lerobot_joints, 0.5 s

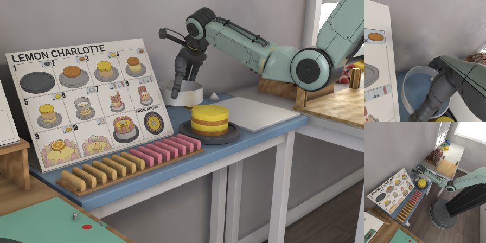R joints 38 22 86 -24 -77 60, 557 -455 110, 24 -2 -97, -8 -100 1, 115, tips 21 -26 140, 27 137 142, 5 137 143, -16 133 142. Torso joints 723. Base. Camera 548 978 486, -1 -95 -32, -100 0 2
{"j1.pos": 38.3, "j2.pos": 22.4, "j3.pos": 85.9, "j4.pos": -24.1, "j5.pos": -76.7, "j6.pos": 59.8, "grip.pos": 100, "thumb_x.pos": 20.5, "thumb_y.pos": -25.8, "thumb_z.pos": 140.3, "index_x.pos": 27.5, "index_y.pos": 136.8, "index_z.pos": 141.8, "middle_x.pos": 5.3, "middle_y.pos": 137.1, "middle_z.pos": 143.0, "ring_x.pos": -16.4, "ring_y.pos": 132.9, "ring_z.pos": 141.8, "t1.pos": 722.8, "forward.pos": 0.0, "left.pos": 0.0, "turn_left.pos": 0.0}

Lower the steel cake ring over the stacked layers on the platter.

{"j1.pos": 35.7, "j2.pos": 7.6, "j3.pos": 111.3, "j4.pos": -24.5, "j5.pos": -87.3, "j6.pos": 58.6, "grip.pos": 100, "thumb_x.pos": 19.5, "thumb_y.pos": -18.6, "thumb_z.pos": 143.0, "index_x.pos": 27.3, "index_y.pos": 127.1, "index_z.pos": 145.4, "middle_x.pos": 5.3, "middle_y.pos": 131.9, "middle_z.pos": 144.2, "ring_x.pos": -16.2, "ring_y.pos": 131.3, "ring_z.pos": 142.3, "t1.pos": 722.9, "forward.pos": -0.1, "left.pos": 0.0, "turn_left.pos": 0.0}
